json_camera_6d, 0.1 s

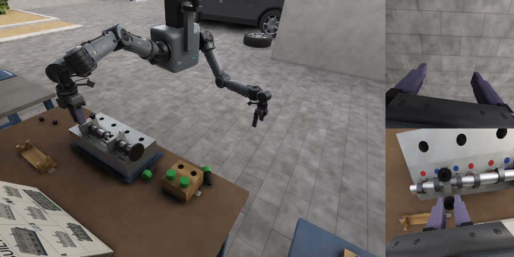R -464 -36 841, -1 79 61, 85 33 -41, 21. L 468 -45 1475, -1 79 61, 67 -44 59, 94. Base. Camera 1526, 1 -79 -61
{"right": {"position": [-0.464, -0.036, 0.841], "rotation": [0.528, -0.513, 0.677, 0.849, 0.333, -0.410], "gripper": 0.021}, "left": {"position": [0.468, -0.045, 1.475], "rotation": [-0.739, -0.419, 0.528, 0.674, -0.444, 0.590], "gripper": 0.094}, "base": [0.000, 0.000, 0.000]}

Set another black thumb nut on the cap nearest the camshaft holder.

{"right": {"position": [-0.464, -0.035, 0.843], "rotation": [0.851, -0.312, 0.422, 0.525, 0.527, -0.669], "gripper": 0.031}, "left": {"position": [0.468, -0.046, 1.475], "rotation": [-0.739, -0.419, 0.528, 0.674, -0.445, 0.590], "gripper": 0.094}, "base": [0.000, 0.000, 0.000]}
